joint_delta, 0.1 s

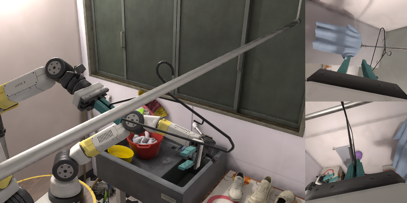R joints 3 -9 36 79 -41 60 39, 546 -55 997, 90 -8 -42, -9 -100 0, 6. L joints 39 50 41 63 66 96 -11, 687 147 764, -3 -95 30, 2 30 96, 41. Camera 1021 -747 1421, -42 81 -40, 89 46 0

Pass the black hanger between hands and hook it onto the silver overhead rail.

R505533541443439559528494 L484543502452494531512500
